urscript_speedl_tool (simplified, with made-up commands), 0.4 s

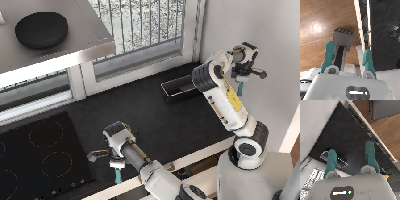R 374 1095 1108, 0 100 0, -11 0 -99, 72. L -113 1052 668, 0 100 0, 11 0 99, 72. Camera 1355, -1 73 69, 100 1 0

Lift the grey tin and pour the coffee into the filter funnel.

right: speedl(in_tool([-0.001, -0.001, 0.032, 0.00, 0.00, 0.00]), a=5)
right: rq_move(0)
left: speedl(in_tool([-0.001, 0.000, 0.032, 0.00, 0.00, 0.00]), a=5)
left: rq_move(0)
